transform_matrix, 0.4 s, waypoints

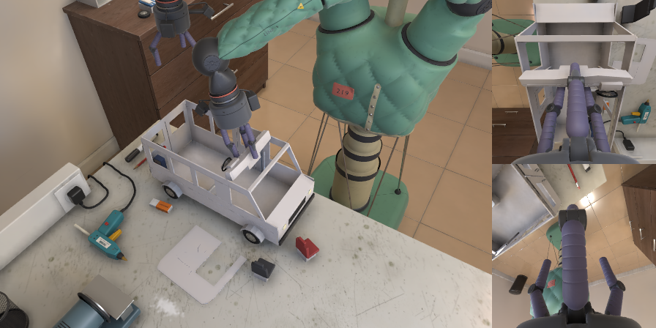R 470 -401 278, 0 0 -100, 0 -100 0, 102. L 592 -112 191, 0 30 -95, 89 44 14, 35. Camera 1129 281 874, -54 -40 -74, -56 83 -4
right matrix: 1.000 0.000 -0.002 0.470 0.000 -1.000 0.002 -0.401 -0.002 -0.002 -1.000 0.278; gripper: 0.102
left matrix: -0.461 0.887 -0.003 0.592 0.845 0.440 0.303 -0.112 0.270 0.138 -0.953 0.191; gripper: 0.035

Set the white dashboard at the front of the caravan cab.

left matrix: -0.463 0.886 0.000 0.592 0.803 0.419 0.424 -0.079 0.375 0.196 -0.906 0.116; gripper: 0.026
